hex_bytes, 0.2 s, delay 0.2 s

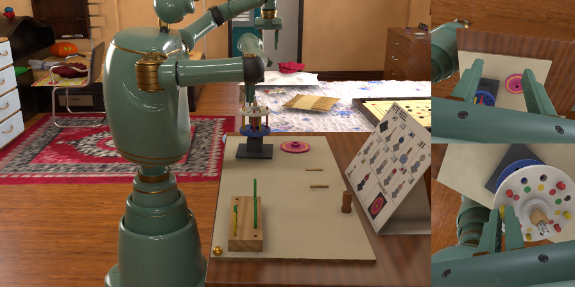R 119 512 1842, 0 100 -1, 65 0 -76, 6. L 217 356 2111, 1 100 0, 98 -1 -18, 52. Base. Camera 730, -1 35 94, 100 3 0

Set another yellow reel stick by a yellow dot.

7FE804850800800800FFF80080080080080080087E800800800
